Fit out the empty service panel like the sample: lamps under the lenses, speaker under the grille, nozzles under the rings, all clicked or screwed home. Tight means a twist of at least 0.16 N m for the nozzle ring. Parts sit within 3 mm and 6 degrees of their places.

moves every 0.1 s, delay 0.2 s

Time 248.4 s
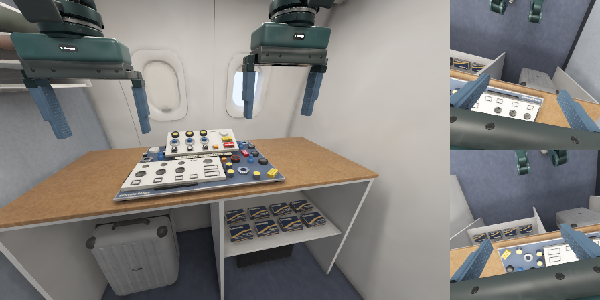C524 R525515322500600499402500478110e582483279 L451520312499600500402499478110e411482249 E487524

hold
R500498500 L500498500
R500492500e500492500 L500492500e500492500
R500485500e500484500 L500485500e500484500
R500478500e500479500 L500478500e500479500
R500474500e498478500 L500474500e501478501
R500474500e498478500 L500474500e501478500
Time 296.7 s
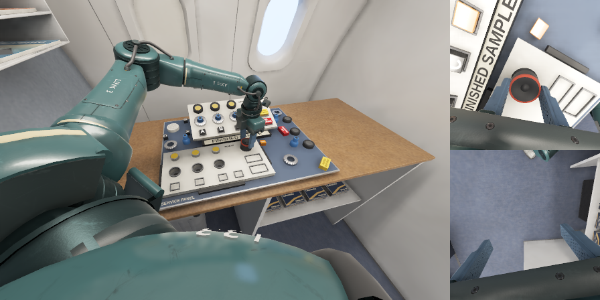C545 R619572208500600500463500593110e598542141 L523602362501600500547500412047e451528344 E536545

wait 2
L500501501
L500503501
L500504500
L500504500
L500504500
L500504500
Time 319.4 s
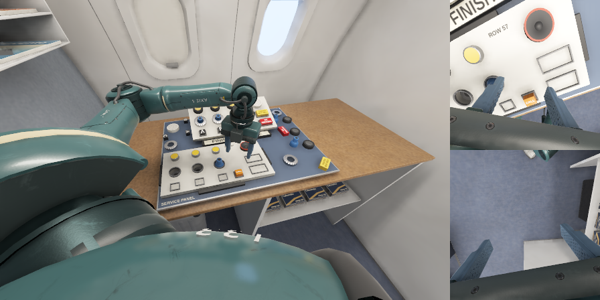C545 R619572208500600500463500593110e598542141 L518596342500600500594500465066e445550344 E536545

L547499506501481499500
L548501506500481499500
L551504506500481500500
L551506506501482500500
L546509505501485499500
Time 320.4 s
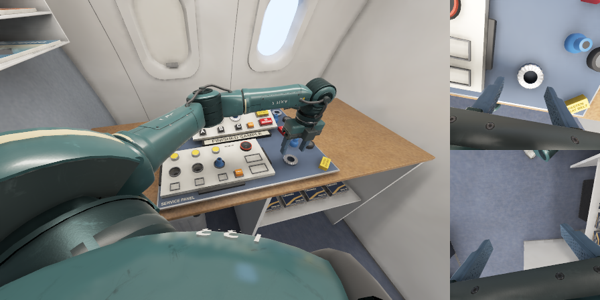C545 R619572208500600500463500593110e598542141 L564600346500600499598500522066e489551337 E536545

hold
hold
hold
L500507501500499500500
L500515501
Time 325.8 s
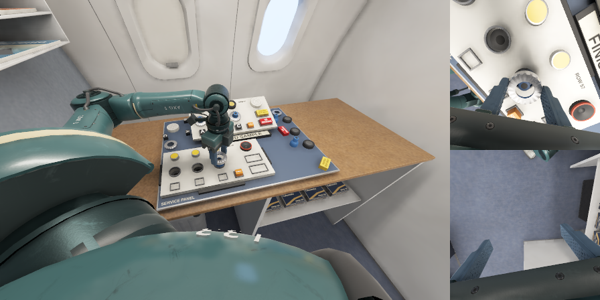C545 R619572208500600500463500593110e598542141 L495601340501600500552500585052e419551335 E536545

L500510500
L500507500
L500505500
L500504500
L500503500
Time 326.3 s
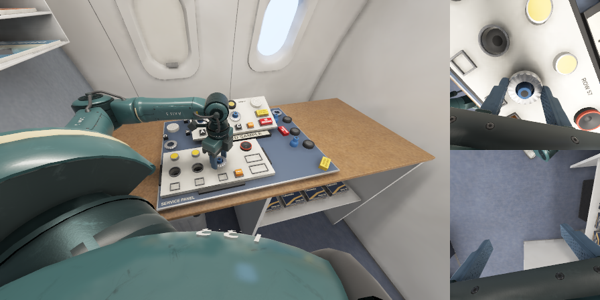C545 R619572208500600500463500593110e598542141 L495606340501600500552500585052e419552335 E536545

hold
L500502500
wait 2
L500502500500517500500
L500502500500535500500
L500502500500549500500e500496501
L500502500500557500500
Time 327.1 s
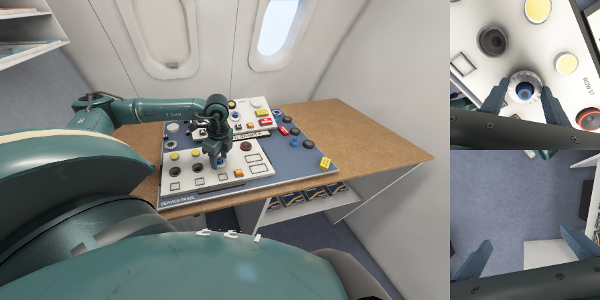C545 R619572208500600500463500593110e598542141 L495606340501600500565499576052e419553335 E536545

L500502500500561500500
L500502500500562500500
L500502500500562500500
L500502500500561500500
L500502500500561500500e499497500
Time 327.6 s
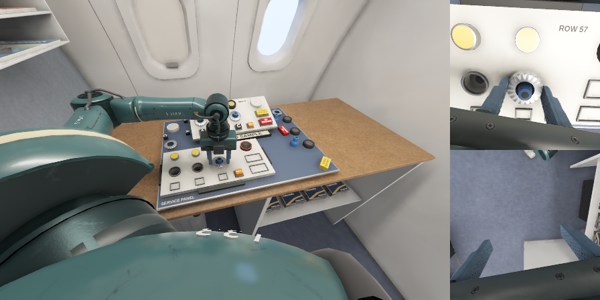C545 R619572208500600500463500593110e598542141 L495606340501600500599499483052e419551335 E536545

L500502500500561500500
L500502500500562500500
L499502500499562500500
L499502500499562500500
L499502500500561500500
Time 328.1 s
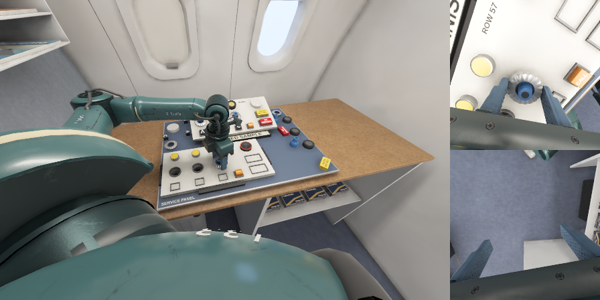C545 R619572208500600500463500593110e598542141 L496607340501600500530500404052e419551335 E536545

L499502501500561500500e501495501
L499501501500561500500
L499501501500561500500
L499501501500562500500
L500501501500562500500
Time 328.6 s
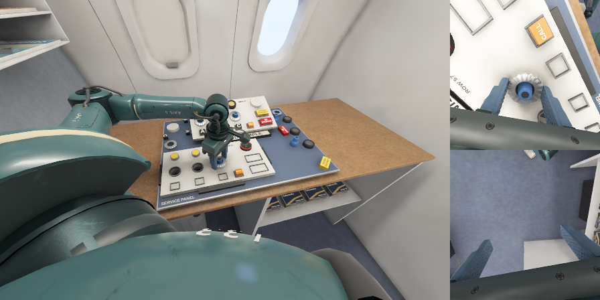C545 R619572208500600500463500593110e598542141 L495606340501600500429501430052e419549336 E536545

L500501501500561500500
L500501501500561500500
L500501501500561500500e502496501
L500501501500561500500
L500501501500560500500
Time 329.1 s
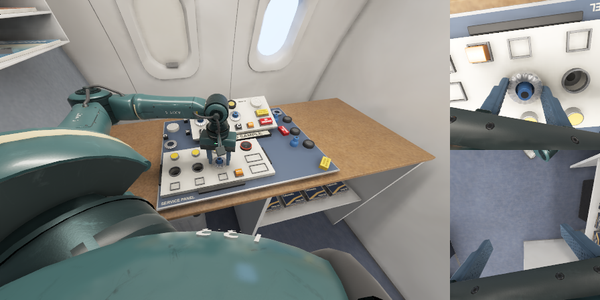C545 R619572208500600500463500593110e598542141 L495606340501600500406501533052e419548336 E536545

L500501501500553500500
L500501501500544500500
L500501501500526500500
L500501501500510500500
hold
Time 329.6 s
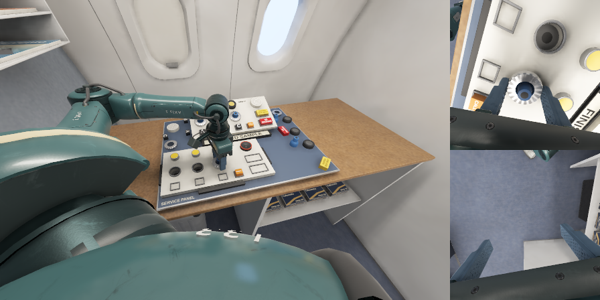C545 R619572208500600500463500593110e598542141 L495606340500600500470500595052e419548336 E536545

hold
L500500500500500500500
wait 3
L500500500500500500510
hold
hold
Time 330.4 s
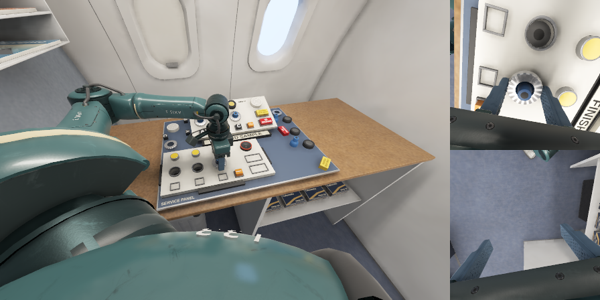C545 R619572208500600500463500593110e598542141 L495606340500600500474500597052e419548336 E536545

hold
L500500500500498500500
L500500501500486499500
L500501501501470499500
L500501500500456500500
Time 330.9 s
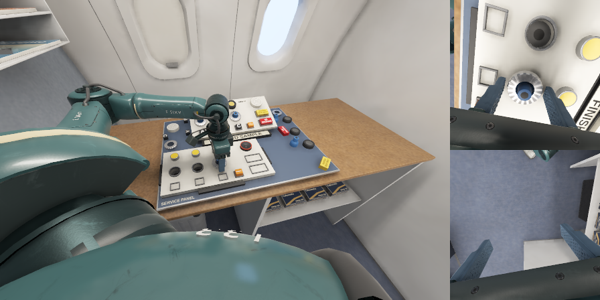C545 R619572208500600500463500593110e598542141 L495606340500600500471500596062e419548336 E536545

L501500500500447500500
L500500500500443500500
L500500500500442500500
L500500500500441500500
L500500500500441499500e501498500
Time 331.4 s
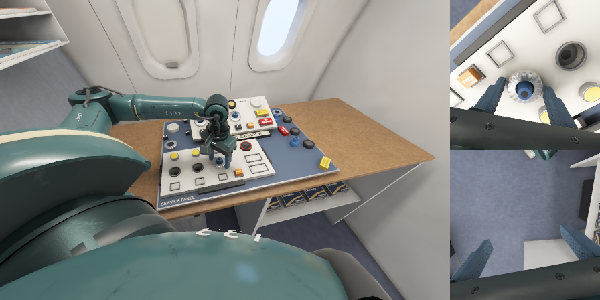C545 R619572208500600500463500593110e598542141 L495607340501600500408501539062e419550335 E536545

L500500500500442499500
L500500500500442500500
L500500500499442500500
L500500500500442500500
L500500500500441500500
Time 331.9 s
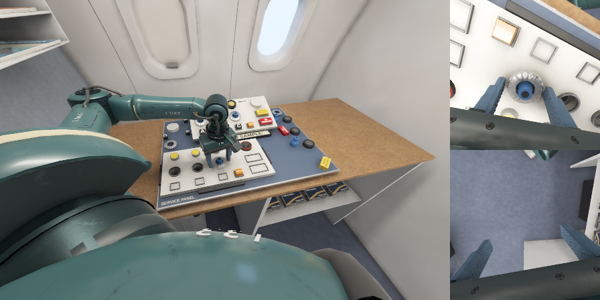C545 R619572208500600500463500593110e598542141 L495606340501600500421501439062e419550335 E536545

L500500500500441500500
L500500500500442500500
L500500500500442500500e499499500
L500500500500442500500
L500500500500441500500
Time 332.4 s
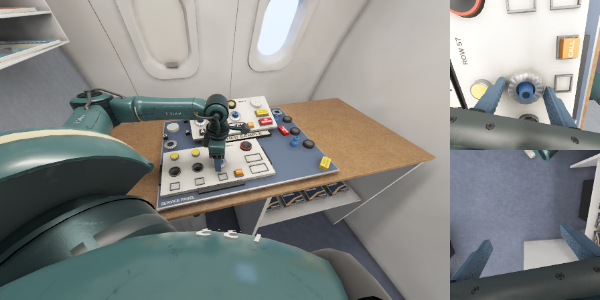C545 R619572208500600500463500593110e598542141 L495606340501600500515500401062e419551335 E536545

L500500500500441500500
L500500500500442500500
L500500500500442500500
L500500500500441500500
L500500500500442500500e500500500
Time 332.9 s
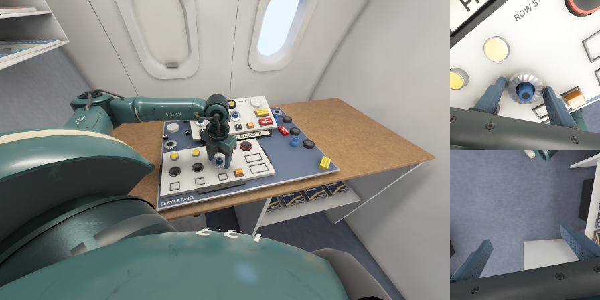C545 R619572208500600500463500593110e598542141 L495606340501600500593499464062e419552335 E536545

L500500500500442500500
L500500500500442500500
L500500500500442500500
L500500500500447500500
L500500500500455500500
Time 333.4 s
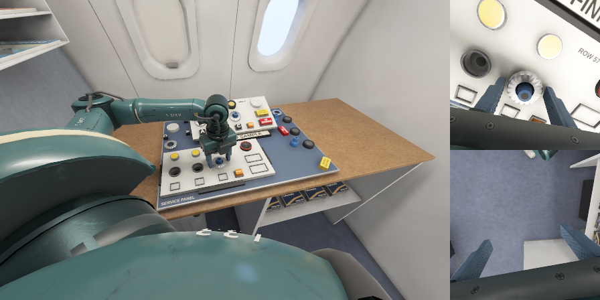C545 R619572208500600500463500593110e598542141 L495607340501600500577499564062e419553335 E536545

L500500500500472500500
L500500500500488500500
hold
hold
L500500500500501500460
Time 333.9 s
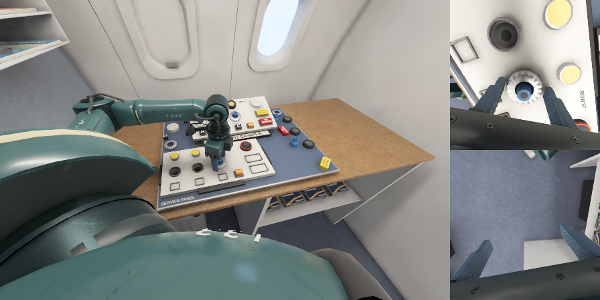C545 R619572208500600500463500593110e598542141 L495607340501600500532499595062e419554335 E536545

L500500500500500500460
L500500500500500500460
L500500501500500500490
L500500501500501500490
L500500501500513500490e500495501
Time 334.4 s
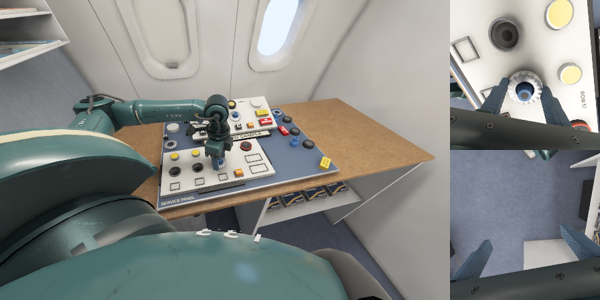C545 R619572208500600500463500593110e598542141 L495607340501600500532500595052e419554335 E536545

L500500501500530500500
L500500501501544500500
L500500501500554500500
L500500501500557500500
L500500501501558500500
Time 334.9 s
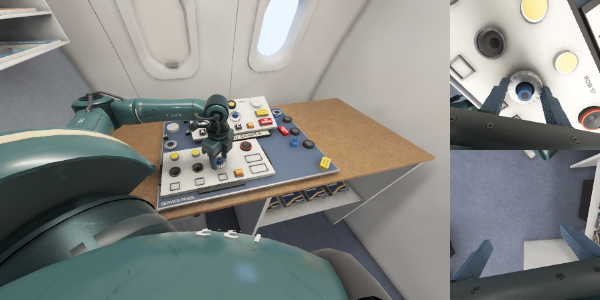C545 R619572208500600500463500593110e598542141 L495607340501600500572499569052e419553335 E536545

L500500500501558500500
L500500500500559500500
L500500500500559500500e500495501
L500500500500559500500
L500500500500558500500
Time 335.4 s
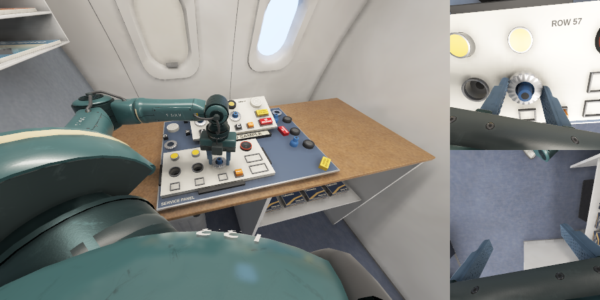C545 R619572208500600500463500593110e598542141 L495607340501600500596499471052e419552335 E536545

L500500501500558500500
L500500501500558500500
L500500501501559500500
L500500501500559500500
L500500501500559500500
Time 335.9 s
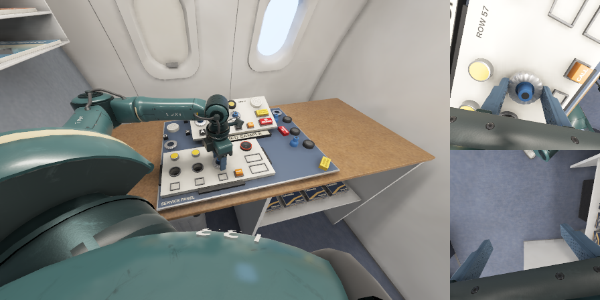C545 R619572208500600500463500593110e598542141 L496607340501600500522500403052e419551335 E536545

L500500501501559500500e498496500
L500500501500558500500
L500500501500558500500
L500500501501559500500
L500500501500559500500
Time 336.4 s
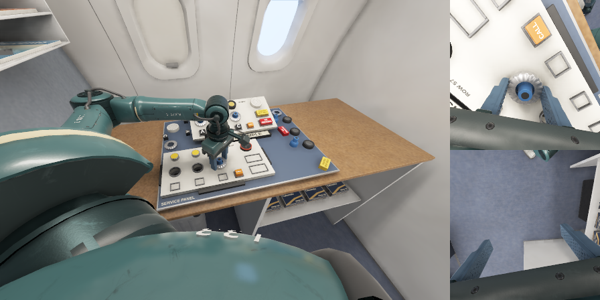C545 R619572208500600500463500593110e598542141 L495607340501600500426501433052e419550335 E536545

L500500501500558500500
L500500501501558500500e500495501
L500500501500558500500
L500500501500559500500
L500500501501558499500
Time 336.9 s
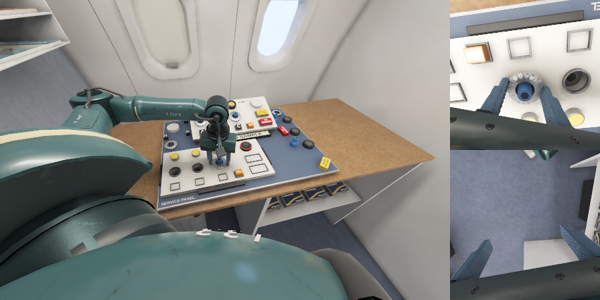C545 R619572208500600500463500593110e598542141 L495607340501600500405501532052e419549336 E536545

L500500501500553500500
L500500501500545500500
L500500501500529500500
L500500501500512500500
hold
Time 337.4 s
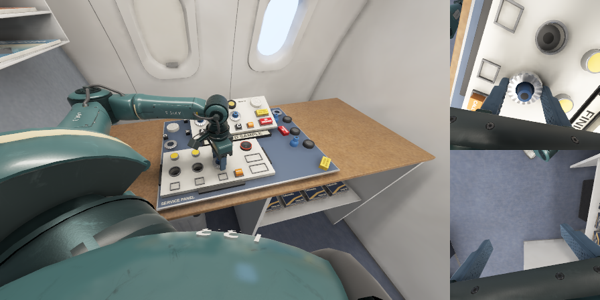C545 R619572208500600500463500593110e598542141 L495607340501600500468500595052e419548336 E536545

hold
L500500501500500500511
hold
hold
hold
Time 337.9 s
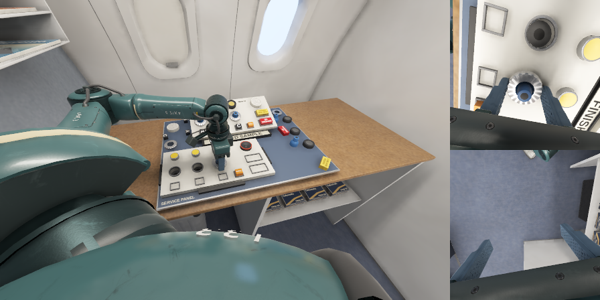C545 R619572208500600500463500593110e598542141 L495607340501600500474500596061e419548336 E536545

L500500499500494500500
L500500500500479500500
L500500500500463500500
L500500500500451500500e499498500
L500500500500445500500
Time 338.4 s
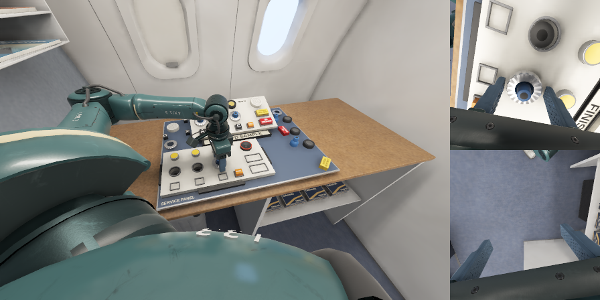C545 R619572208500600500463500593110e598542141 L495607340501600500455500589063e419549335 E536545

L500500500500442500500
L500500500500442500500
L500500500500442500500
L500500500500445500500
L500500500500451500500
